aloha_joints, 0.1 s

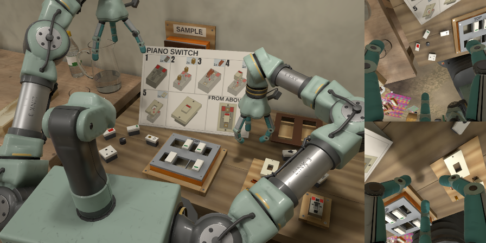R joints 119 46 -106 99 -106 113 -1, 487 -262 104, 0 1 -100, -96 -26 0, 56, tips 0 -36 147, 31 18 147, -31 18 147. L joints 137 6 -132 31 -100 151 -134, 549 167 341, 0 0 -100, 0 -100 0, 142, tips 0 82 147, 71 -41 147, -71 -41 147. Torso joints 188. Base. Camera -273 -247 707, 78 21 -59, 23 -97 -4
[2.383, 0.098, -2.309, 0.541, -1.751, 2.636, -2.336, 1.00, 0.000, 0.082, 0.147, 0.071, -0.041, 0.147, -0.071, -0.041, 0.147, 2.078, 0.802, -1.843, 1.727, -1.858, 1.966, -0.024, 0.39, 0.000, -0.036, 0.147, 0.031, 0.018, 0.147, -0.031, 0.018, 0.147, 0.188, 0.000, 0.000, 0.000]

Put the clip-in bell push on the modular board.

[2.383, 0.098, -2.309, 0.540, -1.751, 2.636, -2.337, 1.00, 0.000, 0.082, 0.147, 0.071, -0.041, 0.147, -0.071, -0.041, 0.147, 2.128, 0.890, -1.965, 1.587, -1.882, 1.979, -0.568, 0.40, 0.000, -0.035, 0.146, 0.031, 0.018, 0.147, -0.031, 0.018, 0.147, 0.188, 0.000, 0.000, 0.000]
